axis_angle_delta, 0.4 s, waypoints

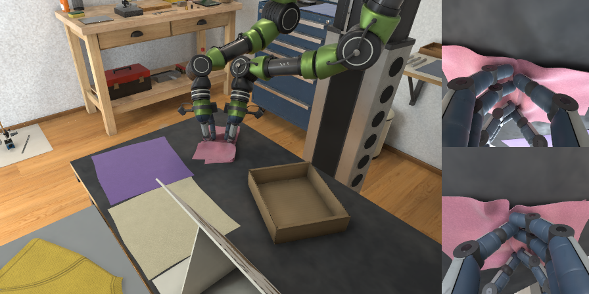R 388 -148 19, -18 4 -98, -57 -82 7, 0, tips 0 -5 144, 12 1 144, -12 3 147. L 332 -108 20, 10 -16 -98, 57 82 -7, 0, tips 0 6 144, 12 -11 146, -12 -5 147. Base. Camera 826 645 617, -43 -70 -58, -86 51 1

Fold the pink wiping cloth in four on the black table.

right position: 0.2 -0.1 1.6; thumb: 0.0 1.6 -0.8; index: 0.0 -0.9 -0.5; middle: 0.0 -1.6 -0.8
left position: 0.0 0.0 1.4; rotation: 0.98 -0.05 -0.17 0.2; thumb: 0.0 -2.0 -1.1; index: 0.0 1.7 -0.7; middle: 0.0 1.8 -0.9
base: 0.0 0.0 0.0
